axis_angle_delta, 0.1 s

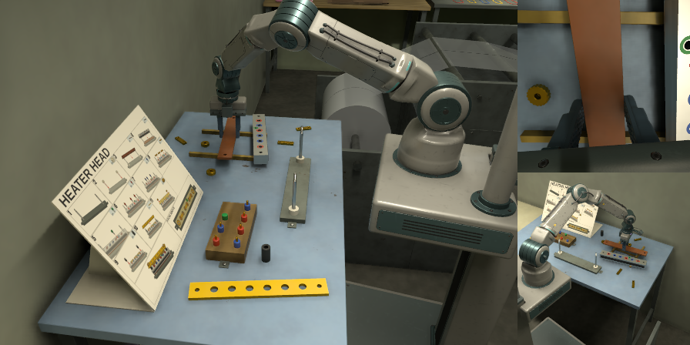R 653 -140 52, 0 1 -100, -96 -27 0, 42. Base. Camera 161 1023 702, 27 -80 -54, -95 -32 -1

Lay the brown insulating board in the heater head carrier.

position: -4.0 2.6 3.2; rotation: -0.02 -0.05 -1.00 0.7; gripper: 3.2
base: 0.0 0.0 0.0
